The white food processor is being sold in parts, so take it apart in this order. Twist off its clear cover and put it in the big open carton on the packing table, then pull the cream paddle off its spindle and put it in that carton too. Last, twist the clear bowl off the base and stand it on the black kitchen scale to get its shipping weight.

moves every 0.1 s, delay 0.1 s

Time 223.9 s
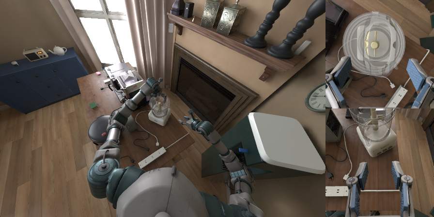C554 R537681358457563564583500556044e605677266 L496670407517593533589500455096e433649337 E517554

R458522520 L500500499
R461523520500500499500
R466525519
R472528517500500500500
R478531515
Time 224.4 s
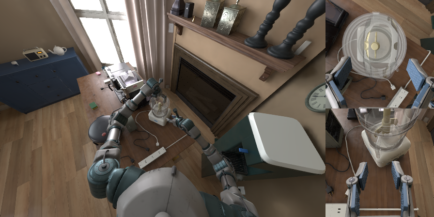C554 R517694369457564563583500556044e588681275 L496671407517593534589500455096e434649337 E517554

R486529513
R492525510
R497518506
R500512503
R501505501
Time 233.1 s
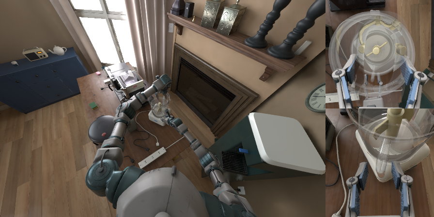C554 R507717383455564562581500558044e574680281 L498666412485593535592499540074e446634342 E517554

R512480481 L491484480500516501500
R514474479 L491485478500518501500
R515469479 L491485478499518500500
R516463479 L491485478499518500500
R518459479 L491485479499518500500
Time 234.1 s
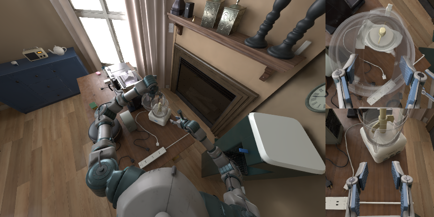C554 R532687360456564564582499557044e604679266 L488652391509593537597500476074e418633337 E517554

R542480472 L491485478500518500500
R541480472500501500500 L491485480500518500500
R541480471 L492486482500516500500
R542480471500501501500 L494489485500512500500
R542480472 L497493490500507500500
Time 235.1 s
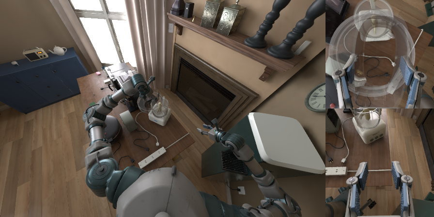C554 R575667331458562566584500554044e637657229 L483645381520593532584500446074e407630333 E517554

R538481474
R528485480
R518490487
R508495494501501500500
R502497498
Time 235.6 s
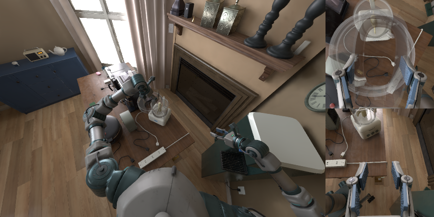C554 R587661322458562567584500554044e643640214 L482645381520593531584500446074e407630333 E517554

R499498499500500500500 L499498499
hold
R499499499
hold
hold
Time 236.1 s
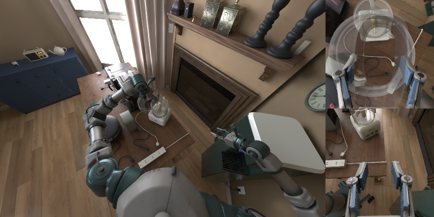C554 R588661322458562567584500554044e643640214 L482645381520593531584500446074e407630333 E517554

hold
R498499499 L498498499
hold
R499499498
L499498499
hold
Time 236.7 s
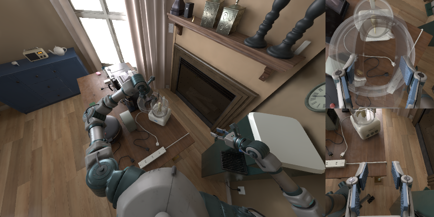C554 R587661322458562567584500554044e643640214 L482645381520593531584500446074e407630333 E517554

B499500499
B496501495
B492502489
B488503484
B485503478
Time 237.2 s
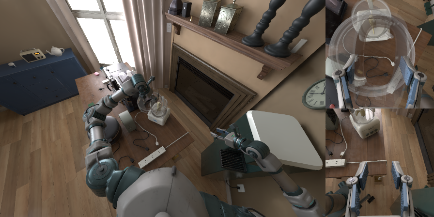C554 R587661322458562567584500554044e643640213 L482645381520593531584500446074e407630332 E517554

B481504472
B476506467
B472507462
B470507456
B466508451
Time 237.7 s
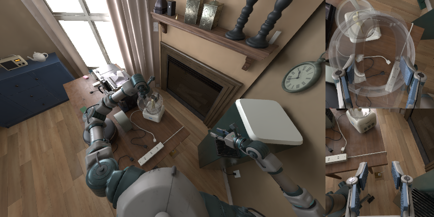C554 R587661322458562567584500554044e643640214 L482645381520593531584500446074e407630332 E517554

B463510447
B460511443
B457511438
B454512434
B451513431
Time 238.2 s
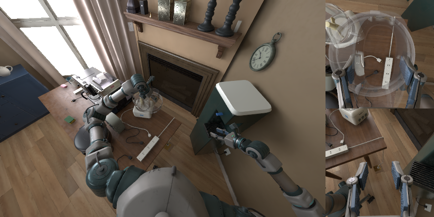C554 R587661322458561567584500554044e642640214 L482645381520593531584500446074e406630332 E517554

B449514428
B447515424
B446516421
B444516419
B443516418
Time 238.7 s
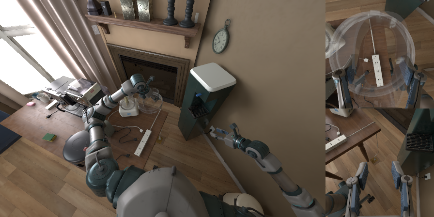C554 R586661323458561567584500554044e642641215 L481645382520593531584500446074e405630333 E517554

B442517416
B441517415
B440517414
B440517413
B440517413
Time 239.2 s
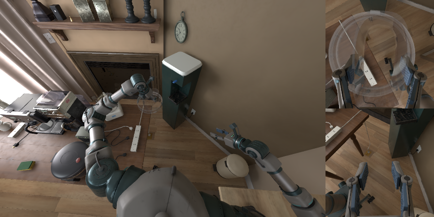C554 R586661323458561567584500554044e642641215 L481645382520593531584500446074e405630333 E517554

B440517414
B441517415
B441517415
B442517417
B443517419
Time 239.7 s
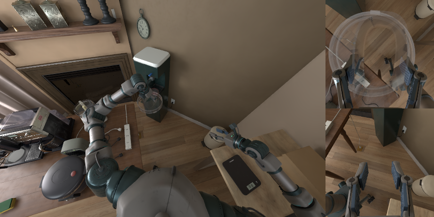C554 R586661323458561567584500554044e642641215 L481645382520593531584500446074e405630333 E517554

B445516421
B447515423
B449514426
B451513429
B454512433
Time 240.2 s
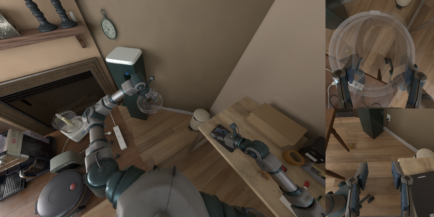C554 R587661323458561567584500554044e643641215 L482645382520593531584500446074e406630333 E517554

B456512437
B459511441
B462510446
B465509450
B468508455
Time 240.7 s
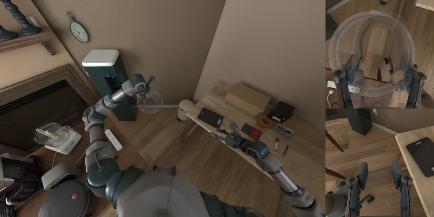C554 R587661323458561567584500554044e643640215 L482645382520593532584500446074e407630333 E517554

B472507460
B476506465
B479505470
B483504476
B487503482
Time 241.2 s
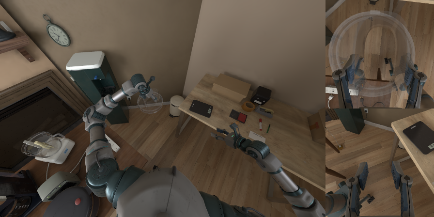C554 R587661323458561567584500554044e643640215 L482645382520593532584500446074e408630333 E517554

B491502487
B495501493
B500500497
B504498497
B507495494
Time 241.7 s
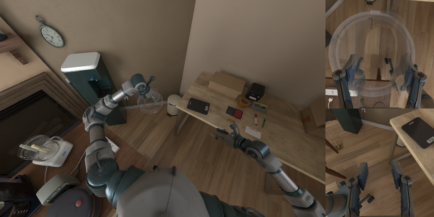C554 R588661323458562567584500553044e644640215 L483645382520593532584500446074e408630333 E517554

B511493491
B516490487
B520488483
B523485479
B527483475
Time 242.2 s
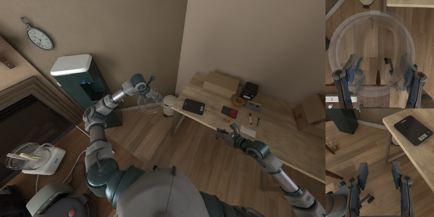C554 R588661322458562567584500553044e645640214 L483645382520593531584500446074e409630333 E517554

B531480472
B534478469
B537476466
B540474464
B544472461
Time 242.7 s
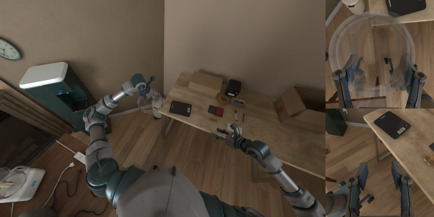C554 R588661322458562567584500553044e645640214 L483645381520593531584500446074e409630333 E517554

B547470458
B549468455
B551466453
B553464451
B555463449
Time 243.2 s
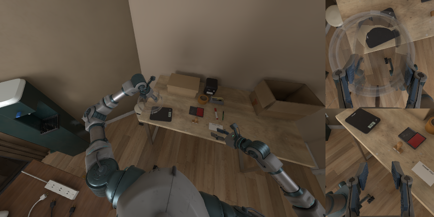C554 R588661322458562567584500553044e645640213 L483645381520593531584500446074e410630332 E517554

B557462447
B559461446
B561459445
B562458444
B562458443
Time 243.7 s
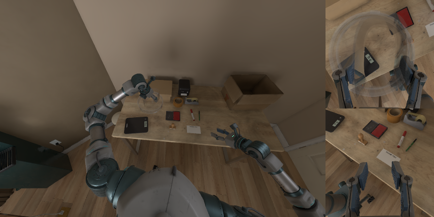C554 R588661322458562567584500553044e645640213 L483645381520593531584500446074e410630332 E517554

B562458443
B563458442
B563457442
B562457442
B562458443
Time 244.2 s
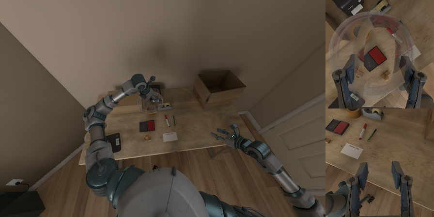C554 R588661322458562567584500554044e645640213 L483645381520593531584500446074e409630332 E517554

B562459443
B561459444
B560460445
B558461446
B557462448
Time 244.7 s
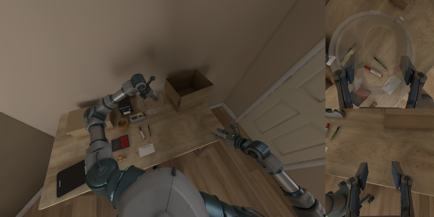C554 R588661322458562567584500554044e644640213 L483645381520593531584500446074e408630332 E517554

B555463450
B553465452
B550466453
B548468456
B545470459
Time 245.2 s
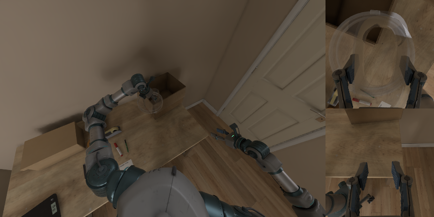C554 R587661322458562567584500554044e643640213 L482645381520593531584500446074e407630332 E517554

B542473461
R499498498 B539475464
B537477467
B534478470
B530481473
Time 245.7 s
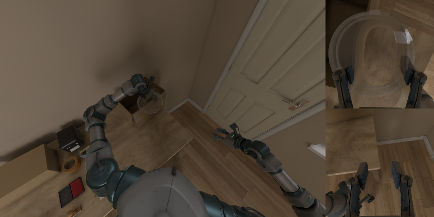C554 R587661322458562567584500554044e643640214 L482645381520593531584500446074e407630332 E517554

B525483477
B522486480
B518489483
L497498498 B514492487
B510494491
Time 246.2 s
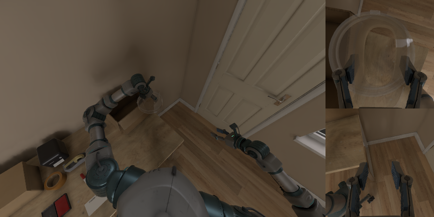C554 R587661322458561567584500554044e642640214 L482645381520593531584500446074e406630332 E517554

B507496495
hold
hold
hold
hold
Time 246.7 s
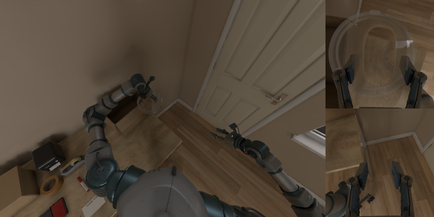C554 R587661322458562567584500554044e643640215 L482645382520593531584500446074e407630333 E517554

hold
hold
L493498503500498500500
L485499508500497500500
L473499515500494500500
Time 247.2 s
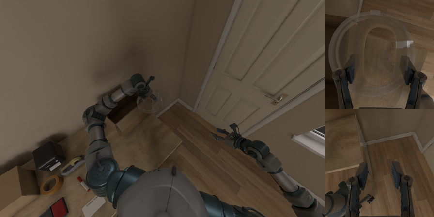C554 R587661322458562567584500554044e643640214 L479645383519593532585500448074e406630332 E517554

L464500521501492500500
L458500525501490500500
L457500527501489500500
L456500527500489500500
L456500526500489501500
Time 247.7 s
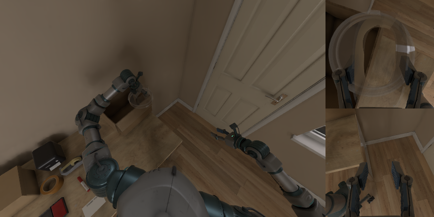C554 R587661322458562567584500554044e644640214 L458646397514593534593499464074e399629327 E517554

L456500526501489501500
L457499527501490501500
L458499526501490500500
L462499524501490500500
L471499517501492501500
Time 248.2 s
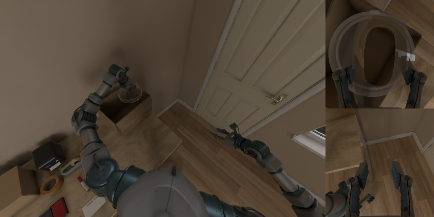C554 R587661322458562567584500554044e644640214 L436647412507593536598499482074e397627326 E517554

L482499510501495501500
L492498504
hold
hold
hold
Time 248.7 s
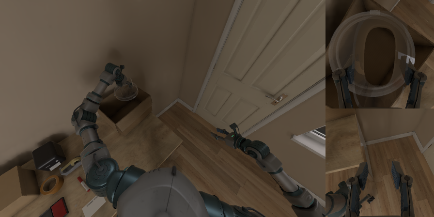C554 R587661322458562567584500554044e644640214 L431648415505593537599500487074e398627326 E517554

hold
hold
L502497498
L503497498
hold
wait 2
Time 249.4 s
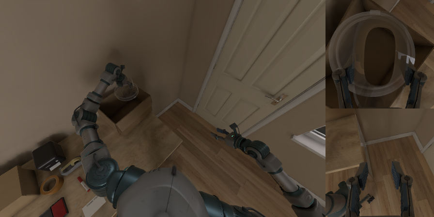C554 R587661322458562567584500554044e644640214 L431648415505593537599500487074e398627327 E517554

L500504498
L500513498
L500526498
L501536498
L501542499
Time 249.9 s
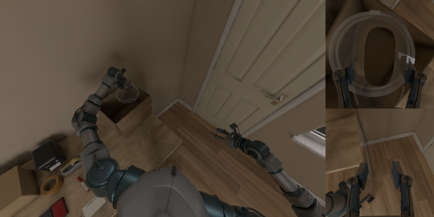C554 R587661322458562567584500554044e644640214 L432659415505593537599500487074e396631325 E517554

L500543499
L500544498500500500500
L500544498
L500543498
L500543498
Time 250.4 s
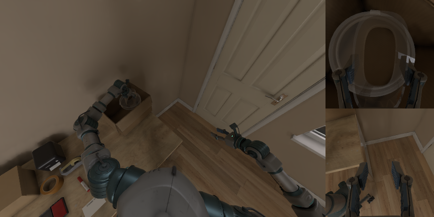C554 R587661322458562567584500554044e644640214 L431684415505593537599500487074e396639322 E517554

L501543498500500500500
L501543498
L501540499
L501535499
L501527498
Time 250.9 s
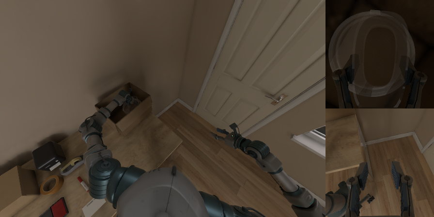C554 R587661322458562567584500554044e644640214 L432707416505593537599500487074e399647321 E517554

L500519498
L500513498
L500510498
L500507498
L500503498
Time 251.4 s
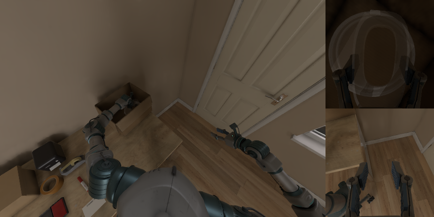C554 R587661322458562567584500554044e644640214 L431716416505593537599500487074e401651321 E517554

L501501498
hold
hold
L501502499500500500522
hold
hold
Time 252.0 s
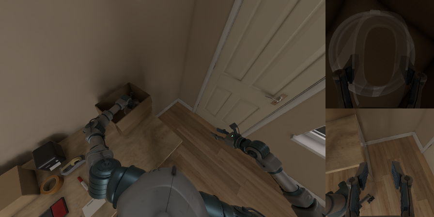C554 R587661323458562567584500554044e644640215 L431717416505593537599500487080e401651322 E517554

hold
hold
hold
L500495498
L500492499
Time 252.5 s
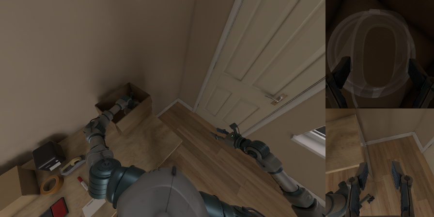C554 R587661323458562567584500554044e644640214 L431716416505593537599500487096e401651321 E517554

L500484499
L500476499
L499467499
L499459498
R499498500 L500453499
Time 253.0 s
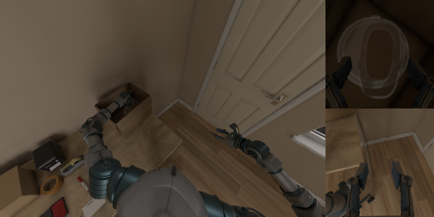C554 R587661322458562567584500554044e644640214 L431703415505593538599500487096e398646321 E517554

R496497505500501500500 L500449499
R492495512500503500500 L501447499
R487492519500504500500 L500446500
R484490525500505500500 L503449498500501500500
R482489527500505500500 L508456495501503499500
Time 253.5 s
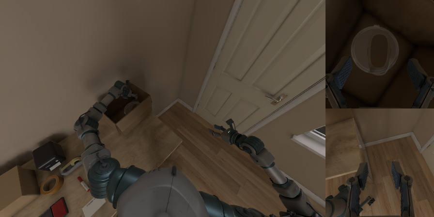C554 R582658331461562569587500549044e640651228 L432675415505592538599500486096e396637323 E517554

R482489527500506500500 L518467490502507498500
R482489527501506500500 L529479484504511496500
R482489527501506500500 L537488479506514495500
R482489526500505500500 L542493476506516495500
R482489526500505500500 L544494475507516494500
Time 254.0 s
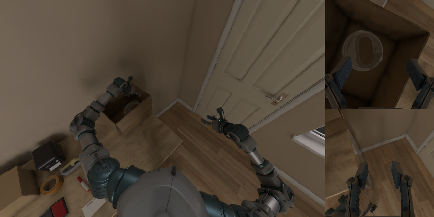C554 R573653346469562572592500540044e632658251 L448665407519588543594496466096e392635320 E517554

R483489527500506500500 L545494475507516494500
R483489527501506500500 L544494476507517494500
R483489527501506500500 L544494476506517494500
R483489526500506500500 L544495475506517494500e502504501
R483489526500505500500 L545494475507517494500
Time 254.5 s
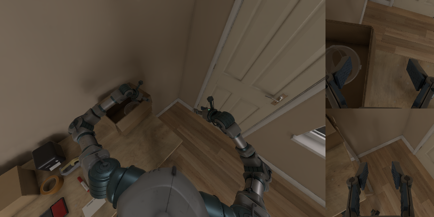C554 R563648362476562575595500530044e621658271 L471663395541580544579493439096e391637318 E517554

R484489526501505500500 L544494475507516494500
R485490525501505500500 L544494475506516494500
R487491520501505500500 L544494475506517494500
R491493514 L544493475507517494500
R496495507500502500500 L543493475507516494500
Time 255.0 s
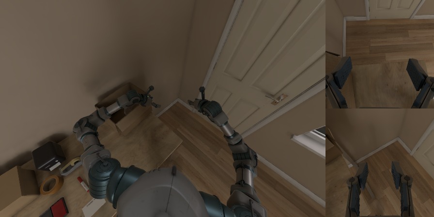C554 R555644374483562577598500522044e611654284 L495660382561569538556496417096e396642320 E517554

L542493475506515494500
L536494479505513495500
R501499498501500500500 L525496485504509497500
L514497490502505498500
L505498495501503499500
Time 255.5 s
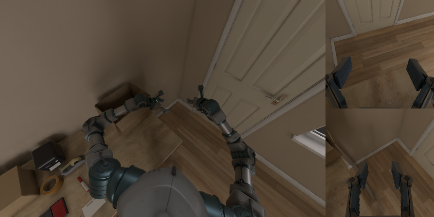C554 R555643375483562577598500521044e609654285 L510658374572562530539500408096e402646323 E517554

hold
L500499499500500500500
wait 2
L501498498
hold
R503498498
